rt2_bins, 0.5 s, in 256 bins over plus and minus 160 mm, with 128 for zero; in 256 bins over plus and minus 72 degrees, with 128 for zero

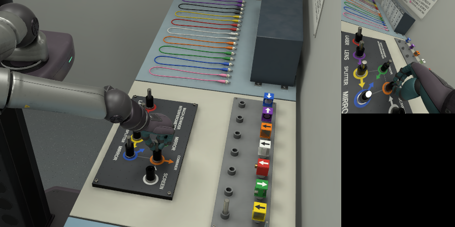R 457 -77 76, 0 5 -100, 70 71 4, 9, tips 15 34 124, 24 61 126, 6 54 125, -10 43 56, -22 42 51. Base. Camera 679 -925 915, -16 75 -64, 98 22 0

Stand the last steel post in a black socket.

0 143 117 159 128 128 124 160 128 121 128 127 135 128 128 140 128 128 126 134 128 127 132 128 128 128
